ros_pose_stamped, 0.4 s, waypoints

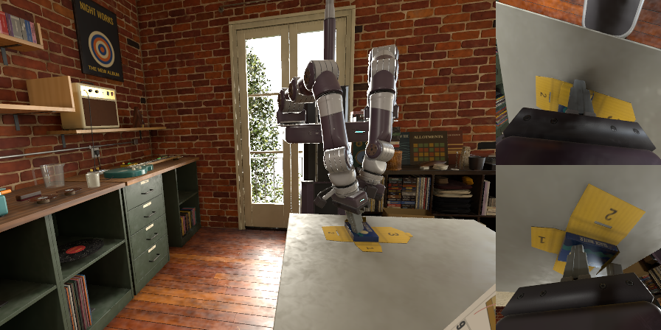R 463 -42 894, -14 31 -94, -89 -45 -1, 0. L 369 -12 896, -5 -27 -96, 5 96 -27, 0. Base. Camera 1190 -309 1211, -98 -7 -16, -7 100 -4
right_pose: {position: {x: 0.4627, y: -0.0416, z: 0.8941}, orientation: {x: -0.840, y: 0.514, z: 0.144, w: 0.097}}
right_gripper: {position: 0.0000}
left_pose: {position: {x: 0.3693, y: -0.0115, z: 0.8963}, orientation: {x: -0.030, y: -0.990, z: 0.138, w: 0.020}}
left_gripper: {position: 0.0000}
base: {forward: 0.0000, left: 0.0000, turn_left: 0.000}

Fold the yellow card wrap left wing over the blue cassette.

right_pose: {position: {x: 0.4602, y: -0.0413, z: 0.8893}, orientation: {x: -0.840, y: 0.514, z: 0.146, w: 0.094}}
right_gripper: {position: 0.0001}
left_pose: {position: {x: 0.3813, y: -0.0029, z: 0.8989}, orientation: {x: 0.133, y: -0.940, z: 0.311, w: 0.053}}
base: {forward: 0.0000, left: 0.0000, turn_left: 0.001}
